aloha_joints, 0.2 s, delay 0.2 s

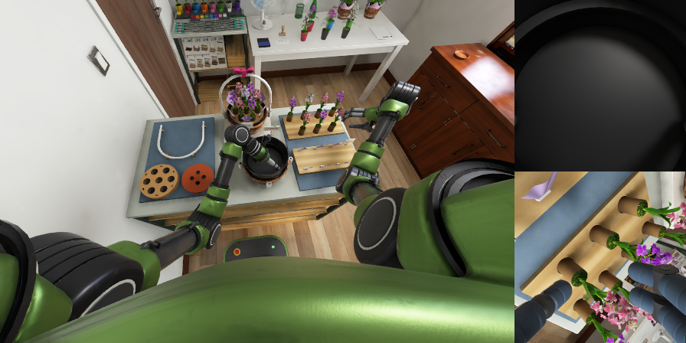R joints 37 34 85 0 -106 -94, 612 -512 182, 48 44 -76, 32 72 62, 46, tips 0 -32 145, 12 31 147, -12 31 147. L joints -27 15 99 46 -103 78, 503 -97 106, 26 -27 -93, -72 -70 0, 126, tips 0 79 144, 12 -76 146, -12 -76 145. Torso joints 658. Base. Camera 97 -10 804, 44 -6 -89, -13 -99 0
[-0.465, 0.261, 1.733, 0.806, -1.805, 1.369, 1.00, 0.000, 0.079, 0.144, 0.012, -0.076, 0.146, -0.012, -0.076, 0.145, 0.649, 0.587, 1.477, -0.001, -1.858, -1.640, 0.36, 0.000, -0.032, 0.145, 0.012, 0.031, 0.147, -0.012, 0.031, 0.147, 0.658, 0.000, 0.000, 0.000]

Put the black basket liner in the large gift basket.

[-0.476, 0.308, 1.610, 0.788, -1.814, 1.372, 1.00, 0.000, 0.110, 0.120, 0.012, -0.103, 0.128, -0.012, -0.103, 0.128, 0.649, 0.587, 1.478, -0.001, -1.858, -1.640, 0.37, 0.000, -0.032, 0.146, 0.012, 0.031, 0.147, -0.012, 0.031, 0.147, 0.658, 0.000, 0.000, 0.000]
